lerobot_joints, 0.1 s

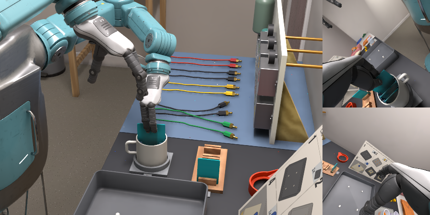R joints 140 6 -83 91 91 -97 85, 458 44 363, 0 0 -100, 100 0 0, 96, tips 15 -12 123, 21 106 124, 4 106 125. L joints -18 93 29 129 114 -50 -39, 401 268 124, 8 -7 -99, -35 93 -10, 0, tips 15 -41 124, 21 -53 125, 3 -52 125. Torso joints 212. Base. Camera 935 -632 788, -42 76 -50, 87 49 0
{"right_j1.pos": 140.4, "right_j2.pos": 6.0, "right_j3.pos": -83.1, "right_j4.pos": 90.7, "right_j5.pos": 91.2, "right_j6.pos": -97.0, "right_j7.pos": 84.9, "right_grip.pos": 100, "right_thumb_x.pos": 15.0, "right_thumb_y.pos": -12.0, "right_thumb_z.pos": 123.1, "right_index_x.pos": 21.2, "right_index_y.pos": 105.6, "right_index_z.pos": 124.3, "right_middle_x.pos": 4.0, "right_middle_y.pos": 106.3, "right_middle_z.pos": 125.3, "left_j1.pos": -17.8, "left_j2.pos": 92.6, "left_j3.pos": 28.7, "left_j4.pos": 128.5, "left_j5.pos": 113.9, "left_j6.pos": -50.3, "left_j7.pos": -39.1, "left_grip.pos": 0, "left_thumb_x.pos": 15.2, "left_thumb_y.pos": -41.0, "left_thumb_z.pos": 123.6, "left_index_x.pos": 20.6, "left_index_y.pos": -52.6, "left_index_z.pos": 125.2, "left_middle_x.pos": 3.1, "left_middle_y.pos": -52.0, "left_middle_z.pos": 125.1, "t1.pos": 211.8, "forward.pos": 0.0, "left.pos": 0.0, "turn_left.pos": 0.0}

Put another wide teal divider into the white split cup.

{"right_j1.pos": 140.4, "right_j2.pos": 5.9, "right_j3.pos": -83.1, "right_j4.pos": 90.4, "right_j5.pos": 91.2, "right_j6.pos": -97.0, "right_j7.pos": 84.7, "right_grip.pos": 100, "right_thumb_x.pos": 15.0, "right_thumb_y.pos": -12.0, "right_thumb_z.pos": 123.1, "right_index_x.pos": 21.2, "right_index_y.pos": 105.6, "right_index_z.pos": 124.3, "right_middle_x.pos": 4.0, "right_middle_y.pos": 106.3, "right_middle_z.pos": 125.3, "left_j1.pos": -20.2, "left_j2.pos": 93.2, "left_j3.pos": 26.5, "left_j4.pos": 128.2, "left_j5.pos": 112.6, "left_j6.pos": -47.0, "left_j7.pos": -40.8, "left_grip.pos": 0, "left_thumb_x.pos": 18.4, "left_thumb_y.pos": -67.1, "left_thumb_z.pos": 110.9, "left_index_x.pos": 19.4, "left_index_y.pos": -33.9, "left_index_z.pos": 116.3, "left_middle_x.pos": 4.6, "left_middle_y.pos": -41.4, "left_middle_z.pos": 119.6, "t1.pos": 211.4, "forward.pos": 0.2, "left.pos": 0.0, "turn_left.pos": 0.0}
